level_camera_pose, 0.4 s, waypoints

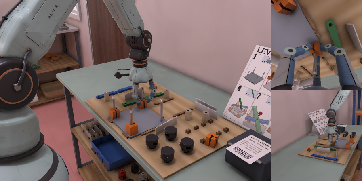R 10 466 902, 2 100 -3, 46 2 89, 29, tips 0 -25 147, 16 9 146, -21 13 147. Base. Camera 517, -1 42 91, 100 3 0
R502617475502600497546502589029t500500500i500500500m500500500 B500500500

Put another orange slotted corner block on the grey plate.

R503609475502600497546501589059t500486500i517510500m487507499
